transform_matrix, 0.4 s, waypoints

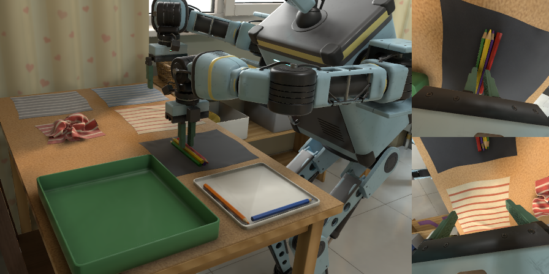R 451 -270 144, 1 0 -100, 100 0 1, 110. L 500 -57 33, 0 1 -100, -100 2 0, 15. Base. Camera 1028 847 506, -50 -77 -40, -85 53 5
right matrix: 0.003 1.000 0.005 0.451 1.000 -0.003 0.004 -0.270 0.004 0.005 -1.000 0.144; gripper: 0.110
left matrix: -0.019 -1.000 -0.002 0.500 -1.000 0.019 0.008 -0.057 -0.008 0.003 -1.000 0.033; gripper: 0.015
base: 0.000 0.000 0.000

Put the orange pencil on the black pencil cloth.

right matrix: 0.003 1.000 0.006 0.451 1.000 -0.003 0.004 -0.270 0.004 0.006 -1.000 0.144
left matrix: -0.015 -1.000 -0.002 0.503 -1.000 0.015 0.008 -0.046 -0.008 0.002 -1.000 0.060
